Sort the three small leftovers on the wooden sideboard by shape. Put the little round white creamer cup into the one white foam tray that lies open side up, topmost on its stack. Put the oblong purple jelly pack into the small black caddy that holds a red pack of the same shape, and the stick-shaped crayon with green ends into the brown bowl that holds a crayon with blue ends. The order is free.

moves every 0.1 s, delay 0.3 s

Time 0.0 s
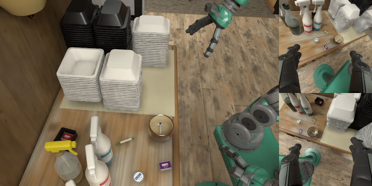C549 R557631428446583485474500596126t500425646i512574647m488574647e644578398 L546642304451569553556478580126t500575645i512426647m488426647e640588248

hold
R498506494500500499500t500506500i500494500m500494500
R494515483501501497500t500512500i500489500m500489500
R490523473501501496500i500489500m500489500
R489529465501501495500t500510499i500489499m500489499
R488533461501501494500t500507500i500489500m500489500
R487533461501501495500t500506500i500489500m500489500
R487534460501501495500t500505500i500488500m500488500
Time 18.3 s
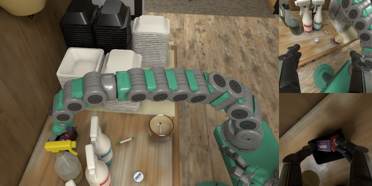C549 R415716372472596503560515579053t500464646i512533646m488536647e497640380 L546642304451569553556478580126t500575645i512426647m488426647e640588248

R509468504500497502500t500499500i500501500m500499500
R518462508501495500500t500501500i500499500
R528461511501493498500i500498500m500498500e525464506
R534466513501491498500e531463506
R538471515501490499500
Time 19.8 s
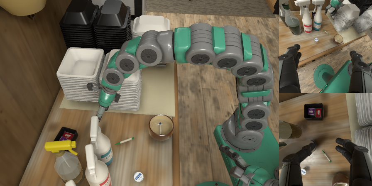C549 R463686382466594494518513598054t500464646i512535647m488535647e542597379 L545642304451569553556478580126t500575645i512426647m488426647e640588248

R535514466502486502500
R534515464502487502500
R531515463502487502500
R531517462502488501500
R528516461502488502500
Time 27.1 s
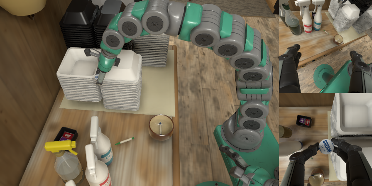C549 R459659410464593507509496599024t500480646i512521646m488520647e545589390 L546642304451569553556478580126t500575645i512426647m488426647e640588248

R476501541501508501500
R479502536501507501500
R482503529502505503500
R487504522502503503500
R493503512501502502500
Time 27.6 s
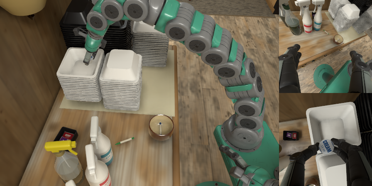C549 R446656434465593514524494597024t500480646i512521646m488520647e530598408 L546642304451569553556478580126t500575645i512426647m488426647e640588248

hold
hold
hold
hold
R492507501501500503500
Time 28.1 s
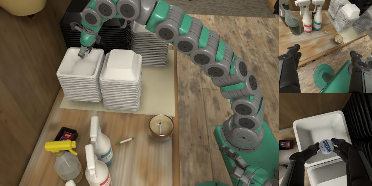C549 R440658444464591518530493595024t500480646i512521646m488520647e525603414 L546642304451569553556478580126t500575645i512426647m488426647e640588248

R485516502502500504500
R487522502
R491525501500500500500
R495525501499500499500
R498523501499500498500
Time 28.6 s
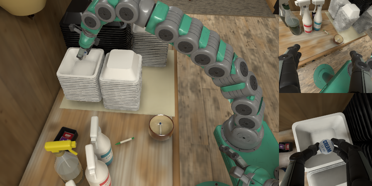C549 R437661445461590519530493595024t500480646i512521646m488520647e524604413 L546642304451569553556478580126t500575645i512426647m488426647e640588248

R498519501500500498500
R498516500500500498500
R498513501
R498509501
R499505500
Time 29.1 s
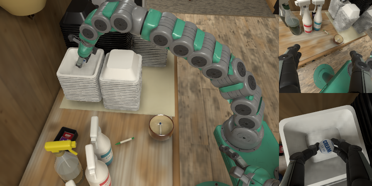C549 R434673445463591519530493595024t500480646i512521646m488520647e520609414 L546642304451569553556478580126t500575645i512426647m488426647e640588248

hold
hold
hold
Rt500503499i500498499m500498499
Rt500501500i500499500m500499500
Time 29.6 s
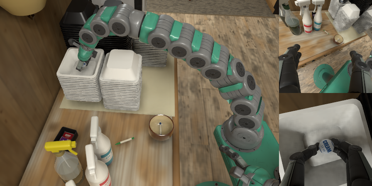C549 R433677445464591519530492595024t500480646i512521646m488520647e519611414 L546642304451569553556478580126t500575645i512426647m488426647e640588248

Rt500499500i500501500m500501500
Rt500498500i500502500m500502500
Rt500497500i500503500m500502500
Rt500497500i500503500m500503500
Rt500491500i500508500m500508500
Rt500489500i500510500m500510500
Ri500507500
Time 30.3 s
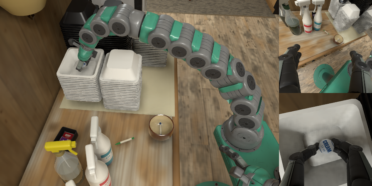C549 R433677445464591519530493595028t500478646i512523647m488522647e519611414 L546642304451569553556478580126t500575645i512426647m488426647e640588248

Ri500504500
hold
hold
hold
hold
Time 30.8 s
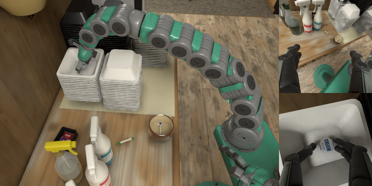C549 R433677445464591519530493595050t500466646i512532647m488533647e519611414 L546642304451569553556478580126t500575645i512426647m488426647e640588248

R500485500500500502500
R501470499501500504500
R504462495501500504500
R507463490501500503500
R509472487
R510484486500500499500
R507495490499500498500
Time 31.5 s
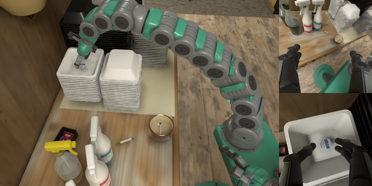C549 R434667445460590519530493595050t500466646i512533647m488533647e522607413 L546642304451569553556478580126t500575645i512426647m488426647e640588248

hold
R500501500
hold
hold
Rt500494502i500506502m500506502
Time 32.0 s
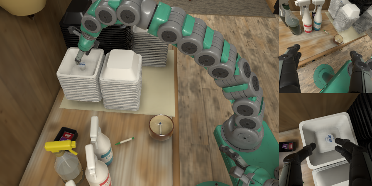C549 R437659439460589519530493595050t500466646i512533647m488533647e526601409 L546642304451569553556478580126t500575645i512426647m488426647e640588248

Rt500482503i500519503m500519503
Rt500470502i500531502m500533501
Rt500465498i500531499m500533498
Rt500477497i500523497m500523497
Rt500486497i500514497m500513497
Rt500493498
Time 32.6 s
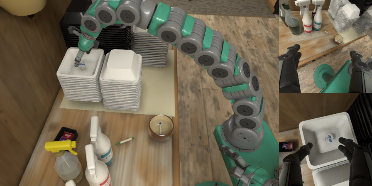C549 R437659439460590519530493595081t500450649i512549650m488549650e526602409 L546642304451569553556478580126t500575645i512426647m488426647e640588248

Rt500496499i500504499
R501500498500499499500t500503500i500498500m500497500
R505499487500498498500t500510500i500492500m500491500
R510498474500497496500t500512500i500489500m500488500
R516500463500496494500t500511499i500490499m500489499
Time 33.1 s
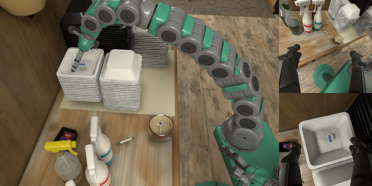C549 R437659439460590519530493595126t500424645i512573647m488573647e526602409 L546642304451569553556478580126t500575645i512426647m488426647e640588248

R520503457499495493500t500508499i500490499m500489499
R523507455499494492500t500507500i500489500m500488500
R524513457499493492500t500506500i500488500m500487500
R524519459498493492500t500506500i500488500m500487498
R524520460498493492500t500507500i500488497m500488494
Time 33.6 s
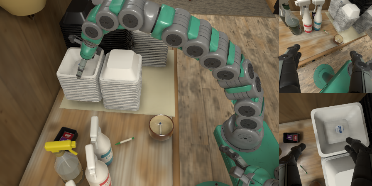C549 R444659424466593517524491597103t500439645i512560647m488559646e529598400 L546642304451569553556478580126t500575645i512426647m488426647e640588248

R525525463498494491500t500508500i500488492m500487488
R524528465499494492500t500508500i500487486m500487486
R524531467498493492500t500509497i500489487m500489490
R524532469498493493500t500509493i500490491m500490495
R524534471498494493500t500510489i500490496m500491498
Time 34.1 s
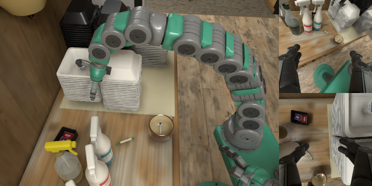C549 R457669402477597511510491599075t500448646i512541644m488539641e535596386 L546642304451569553556478580126t500575645i512426647m488426647e640588248

R524535472497494493500t500512486i500490498m500494499
R524537475497494493500t500511490i500494500m500494500
R523537476498494494500t500509494i500495500m500496500
R521535479498495494500t500507498i500497500
R518531482498495495500t500506500
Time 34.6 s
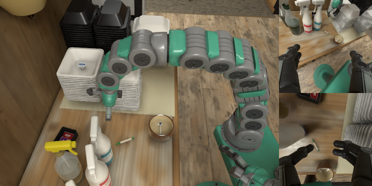C549 R470688385489599505497494600043t500464635i512525631m488524631e537599375 L546642304451569553556478580126t500575645i512426647m488426647e640588248

R514525486498496496500t500507500
R511520490498497497500t500503500m500499500
R506511495t500503499i500498499m500498499
Rt500499500i500499500m500499500
R500500500t500501499i500498499m500499499
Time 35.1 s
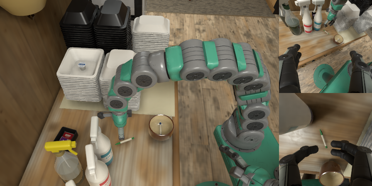C549 R480706374498600501487499599027t500476629i512520631m488520631e537605370 L546642304451569553556478580126t500575645i512426647m488426647e640588248

Rt500502500i500501500m500501500
R500502500
R499512500500499499500t500501501i500501501
R497523499
R496528499500499500500
R496527499
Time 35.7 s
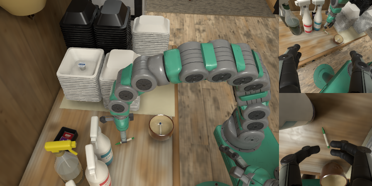C549 R482709373500600500486500599023t500479629i512519630m488519630e536606369 L546642304451569553556478580126t500575645i512426647m488426647e640588248

R497524499
R498520499
R498515499
R498511500
R499506500
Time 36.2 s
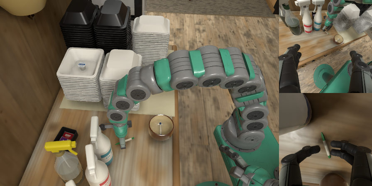C549 R480722372501600500485500599024t500479630i512520631m488519630e530613369 L546642304451569553556478580126t500575645i512426647m488426647e640588248

hold
hold
Rt500505500i500495500m500496500
hold
Rm500496500
Rt500503501i500496501m500496501
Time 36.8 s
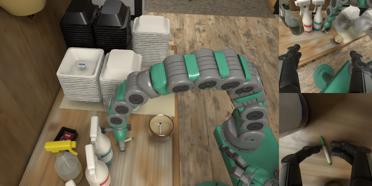C549 R479727372500600500485500599023t500479629i512519630m488519630e528616369 L546642304451569553556478580126t500575645i512426647m488426647e640588248

Rt500502501i500496501m500496501
Rt500503501i500496501m500496501
Rt500503500i500495500m500495500
Rt500504500i500495500m500495500
Rt500504500i500495500m500495500
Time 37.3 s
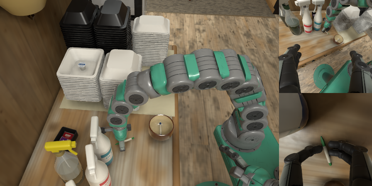C549 R479727372500600500485500599012t500485629i512513630m488514630e528616369 L546642304451569553556478580126t500575645i512426647m488426647e640588248

Rt500499500i500495500m500498500
Rt500500499i500500499
Rt500502498i500499499m500498499
hold
Rt500503499
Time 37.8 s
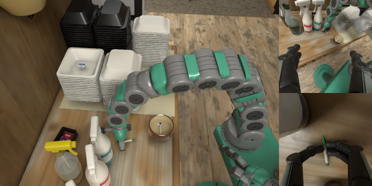C549 R479727372500600500484500599003t500488630i512508631m488509631e528616369 L546642304451569553556478580126t500575645i512426647m488426647e640588248

Rm500498499
Rt500503499i500498499
hold
R500499500
R500495500
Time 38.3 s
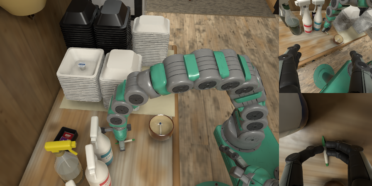C549 R479727372500600500484500599003t500488629i512507630m488509630e528616369 L546642304451569553556478580126t500575645i512426647m488426647e640588248

R500490500
R500486500
R500483500
R500481500
R500485500
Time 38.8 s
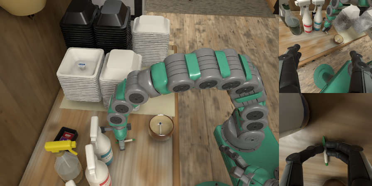C549 R479725372500600500485500599002t500489629i512507630m488508630e528615369 L546642304451569553556478580126t500575645i512426647m488426647e640588248

R500493500
hold
R500500500
hold
R502495501499497501500
